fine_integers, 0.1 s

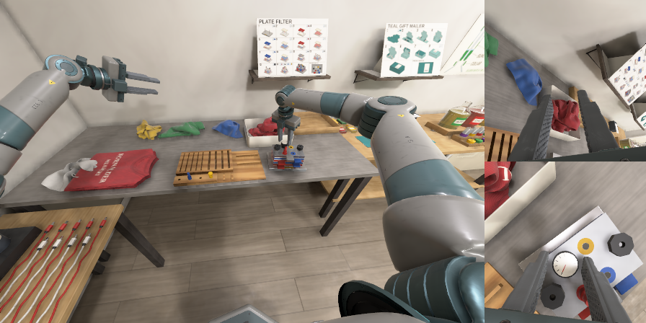R 751 -470 132, 11 -23 -97, -90 -43 -1, 46. L 907 91 415, 57 -74 -35, -3 -45 89, 34. Base. Head -18 41. Camera 138 -28 616, 72 -24 -66, -31 -95 0
75065,-46952,13208,25265,-15998,3314,4560,90716,9127,41520,19544,3516,6360,3430,0,0,0,-3192,7120

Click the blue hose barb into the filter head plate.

74909,-44766,15810,25661,-15453,3347,4126,90643,9165,41585,19542,3511,6373,3431,-11,-2,3,-3187,7119
